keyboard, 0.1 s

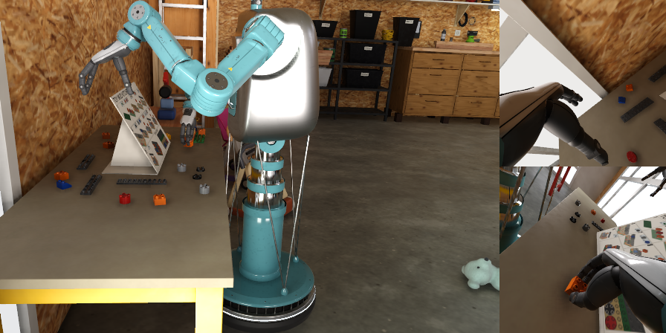R -236 467 1754, 0 100 0, -21 0 -98, 26, tips 15 26 124, 22 67 126, 4 67 126. L -382 182 1186, 0 100 0, 99 0 17, 96, tips 15 12 123, 21 -106 124, 4 -106 125. Base. Camera 1223, 1 31 95, 100 -5 0

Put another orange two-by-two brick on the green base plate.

R> r9 x15
